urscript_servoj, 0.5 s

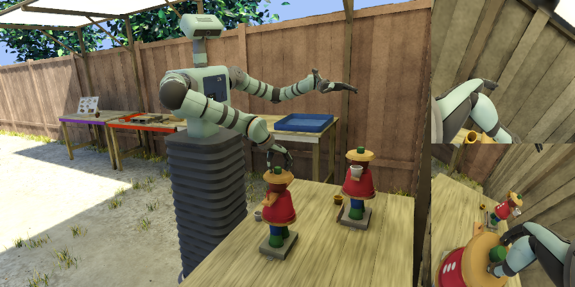R joints 71 68 -92 105 87 -30 13, 459 -196 328, 0 0 -100, 64 77 0, 47, tips 12 10 104, 18 69 105, 4 69 105. L joints 32 55 -18 101 77 -36 87, 575 222 553, 33 -91 -26, -94 -34 0, 81, tips 13 28 93, 17 -105 96, 3 -106 94. Torso joints 431. Base. Camera 846 -1110 728, -56 78 -28, 82 56 -8
servoj([1.2335, 1.1843, -1.6115, 1.8355, 1.5251, -0.5197, 0.2336]) # right
rq_move(108) # right
set_thumb([0.012, 0.010, 0.104]) # right
set_index([0.018, 0.069, 0.105]) # right
set_middle([0.004, 0.069, 0.105]) # right
servoj([0.5573, 0.9661, -0.3175, 1.7597, 1.3467, -0.6273, 1.5136]) # left
rq_move(0) # left
set_thumb([0.013, 0.028, 0.093]) # left
set_index([0.017, -0.105, 0.096]) # left
set_middle([0.003, -0.106, 0.094]) # left
set_torso([0.431])
set_base([0.000, 0.000, 0.0000])

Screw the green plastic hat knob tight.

servoj([1.2897, 1.2293, -1.5951, 1.8799, 1.6058, -0.5758, 0.2294]) # right
rq_move(109) # right
set_index([0.018, 0.069, 0.106]) # right
set_middle([0.004, 0.068, 0.105]) # right
set_thumb([0.013, 0.027, 0.093]) # left
set_index([0.018, -0.108, 0.092]) # left
set_middle([0.004, -0.107, 0.094]) # left
set_base([0.000, 0.000, 0.0004])
